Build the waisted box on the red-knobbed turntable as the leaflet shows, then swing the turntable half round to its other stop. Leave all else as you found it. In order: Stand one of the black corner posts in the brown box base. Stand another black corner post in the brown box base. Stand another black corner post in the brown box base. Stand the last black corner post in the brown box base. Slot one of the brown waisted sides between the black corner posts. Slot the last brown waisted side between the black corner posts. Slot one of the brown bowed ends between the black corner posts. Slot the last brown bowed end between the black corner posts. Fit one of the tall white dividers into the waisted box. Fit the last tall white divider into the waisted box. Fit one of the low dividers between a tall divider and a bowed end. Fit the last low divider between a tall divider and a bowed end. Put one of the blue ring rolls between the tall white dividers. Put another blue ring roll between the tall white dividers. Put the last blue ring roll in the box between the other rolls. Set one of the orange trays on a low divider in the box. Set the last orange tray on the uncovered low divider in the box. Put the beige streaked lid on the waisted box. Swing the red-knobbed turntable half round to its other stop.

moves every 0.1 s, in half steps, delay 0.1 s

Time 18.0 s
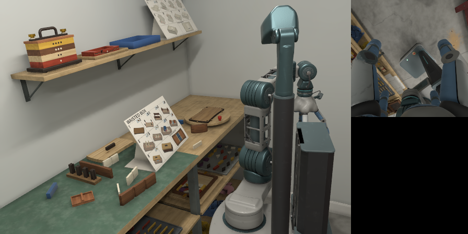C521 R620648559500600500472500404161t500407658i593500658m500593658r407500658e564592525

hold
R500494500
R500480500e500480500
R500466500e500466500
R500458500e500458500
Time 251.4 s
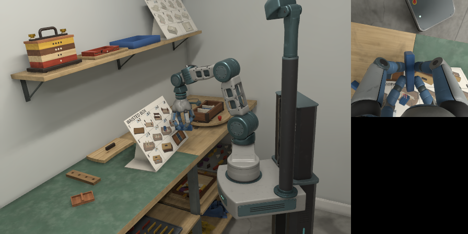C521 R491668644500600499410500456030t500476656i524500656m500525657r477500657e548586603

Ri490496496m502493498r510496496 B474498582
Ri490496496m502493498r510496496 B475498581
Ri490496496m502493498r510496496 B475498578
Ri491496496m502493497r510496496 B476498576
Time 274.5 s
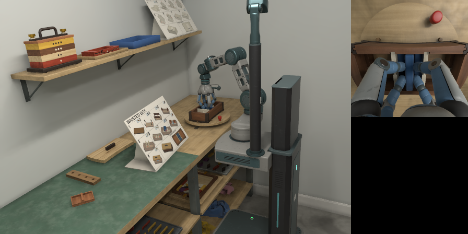C521 R537682763500600500403500477029t500476657i523500657m500523657r476500657e578591709

hold
R500500500497500499500t500503499i494500497m499493497r506500497
Rt500501500i501500500m500501500r501500500
R500500500500500500500t500498500i502500500m500502500r498500500
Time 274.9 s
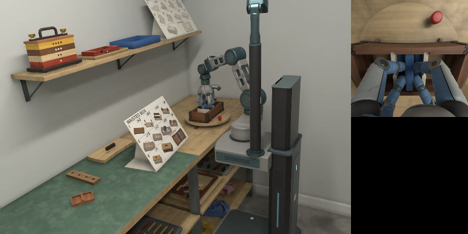C521 R537682763500600499403500477030t500475657i524500657m500524658r475500658e578591710

Rt500497500i503500500m500503500r497500500
hold
hold
hold
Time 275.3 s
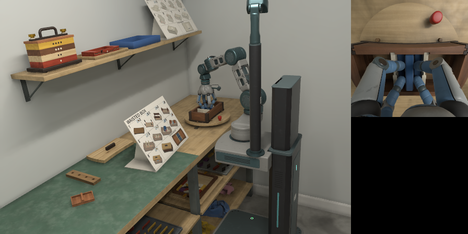C521 R537682763500600500403500477036t500472657i527500657m500527658r473500658e578591709

Ri502500500m500502500r498500500
R500490500
R498474501t500499500r499500500
R488450496500502500500t500501500i497500499m500497499r503500499
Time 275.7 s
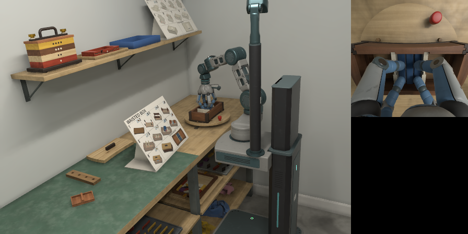C521 R537680763500600500403500477038t500472657i528500657m500529658r471500658e578590709

R467428488500506500500t500503499i492500497m500492497r508500497
R439420476500510500500t500500501i499500499m500498499r502500499
R412428467500514500500t500502499i496500498m500495498r505500498
R395450459499520498500t500499500i501500501m500501501r499500501
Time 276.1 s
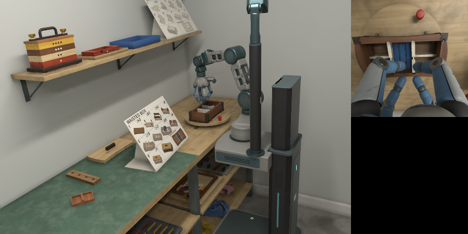C521 R525664758500600500401500484032t500473657i524500656m500524656r476500656e574588706

R386472455499522498500t500503499i496500499m500496499r504500499
R382488453500522500500t500505498i492500497m500492497r507500497
R381496451500522500500t500506497i491500496m500491496r509500496
R380500449498522501500t500498501i504500502m500503502r497500502
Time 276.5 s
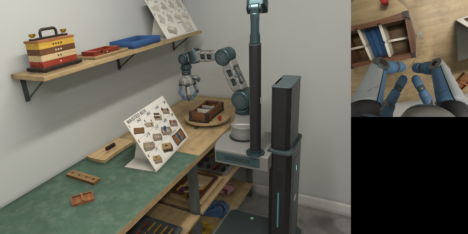C521 R501660749501600500400501500020t500478655i518500653m500517654r482500654e559589706

R379502452498522501500t500499501i502500501m500502501r499500501e417524506
R381502451500522500500t500495502i506500503m500506503r494500503e414528501
R381500451501522502500t500501500i498500500m500499500r502500500
R381500451501522502500t500504499i493500498m500494498r506500498
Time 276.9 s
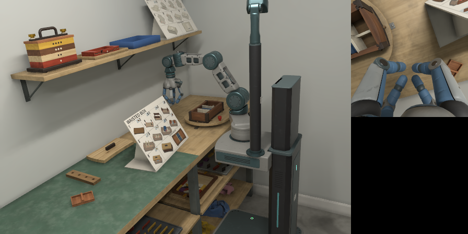C521 R475660738501600500401501517027t500475656i521500656m500521656r479500656e540595707

R382500453501522502500t500506498i491500497m500491496r509500496
R380506454501522502500t500498501i506500502m500506502r494500502
R380514454501522502500i509500504
R384532460500520500500
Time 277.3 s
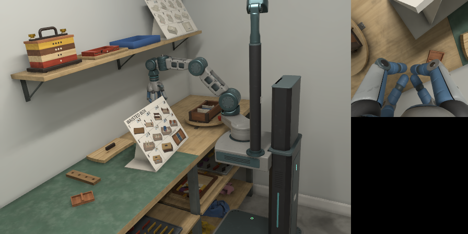C521 R450662728501600500406501533025t500476656i521500656m500521656r479500656e517602703

R392554470500518500500
R407572482499514503500t500499501r498500501
R427580491499510503500i501500500
R448572499499506503500
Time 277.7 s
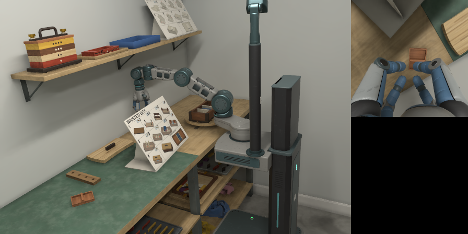C521 R430675724501600499410501543031t500475657i525500658m500524657r475500657e498616701

R463556501501504502500
R479532501
R494512501
hold
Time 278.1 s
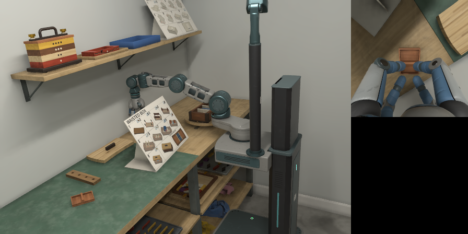C521 R425683724501600500411501545031t500474658i525500658m500524657r475500657e493621700

R500500500
hold
hold
Re498482492
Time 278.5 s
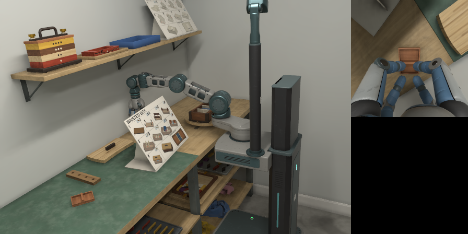C521 R425683723500600500410500544031t500474658i525500658m500524657r475500657e493621700

Re497472488
Re495472484
Re492478484
Re491480482
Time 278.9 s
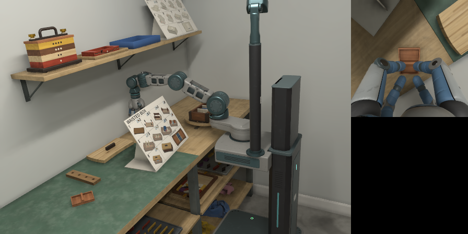C521 R425683724500600500410500545031t500474658i525500658m500524657r475500657e492616697

hold
hold
hold
hold
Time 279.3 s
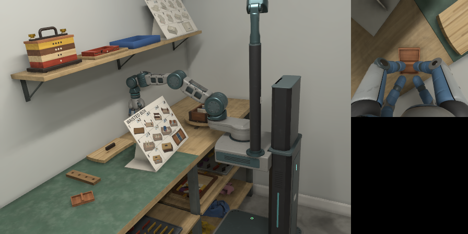C521 R425683724500600500410500544031t500474658i525500658m500524657r475500657e491614696

hold
hold
R499526503
R499552503
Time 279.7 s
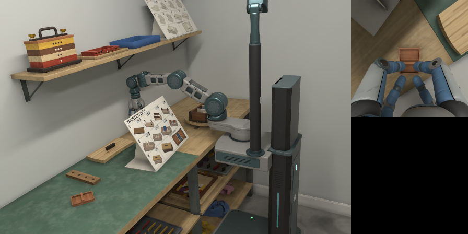C521 R425685724500600500410500544031t500474658i525500658m500524657r475500657e491615696

R499564503
R499562503
R501554502
R501540502t500505500i495500500m500496500r505500500
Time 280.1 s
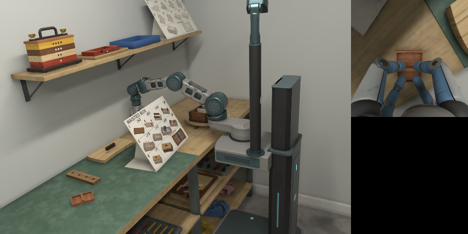C521 R425698724500600500410500544031t500474658i525500658m500524657r475500657e490618697

R500520500
R500506500t500505500i495500500m500496500r505500500
Rt500505500i495500500m500496500r505500500
Rt500505500i495500500m500496500r505500500
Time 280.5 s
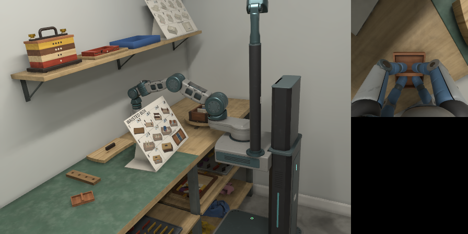C521 R425701724500600500410500544020t500481658i519500658m500520657r481500658e489619697

Rt500505500i495500500m500496500r505500500
Rt500501500i499500500m500496501r501500500
Rt500503499i496500498m500497499r504500498
Rt500508496i489500494m500491495r511500494
Rt500512493i483500490m500485490r518500490
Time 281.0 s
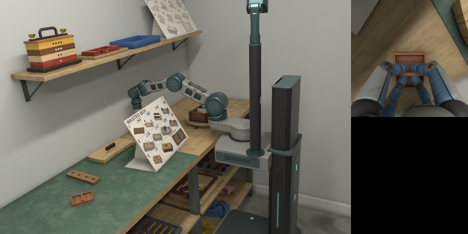C521 R425701724500600500410500544015t500483658i517500658m500517658r483500658e489619697

Rt500512493i482500490m500483490r519500490
R500492500
R501480502
R509454504501498502500
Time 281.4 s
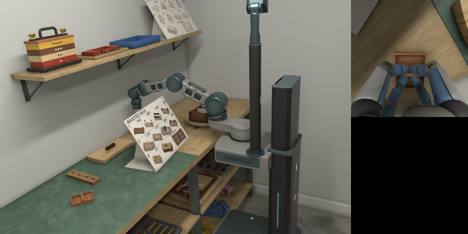C521 R425700724500600500410500544012t500485657i515500656m500516656r484500657e490618697

R519428507500496500500
R531402516500496500500
R542394523500494500500
R559402539500490500500
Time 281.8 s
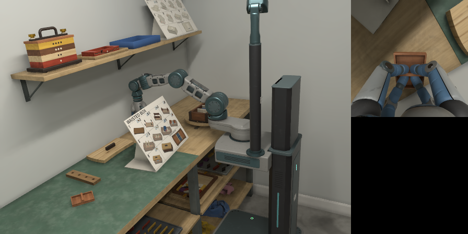C521 R429683727499600500409499542012t500485657i515500656m500516656r484500657e497609698

R570420553499486498500
R582452569499486498500
R590482579499484498500
R597496582499482498500
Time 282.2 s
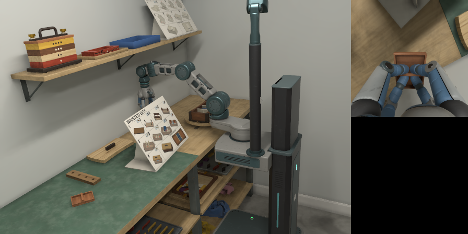C521 R445669739499600500406499533012t500485657i515500656m500516656r484500657e509601703

R600500580500482500500
R603500573500482500500
R606500566500482500500
R609500563502482499500
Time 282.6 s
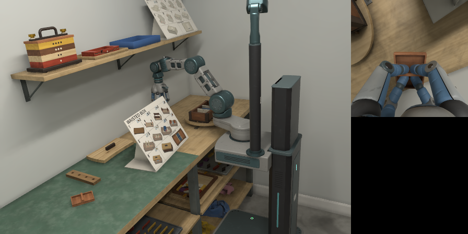C521 R466669755499600500402499520012t500485657i515500656m500516656r484500657e524596710

R610500557502482499500
R615500550499482498500
R617500546499482498500
R620500539500482500500t500510495i484500492
